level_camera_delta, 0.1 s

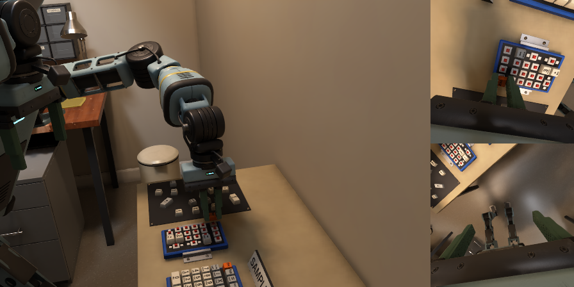R -323 264 634, 0 100 0, -21 0 -98, 110. L -38 498 751, 2 99 -10, -98 0 -19, 17. Base. Camera 546, -3 40 92, 100 6 0

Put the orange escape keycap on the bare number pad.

R500500500 L500506501500500500498 B500500500
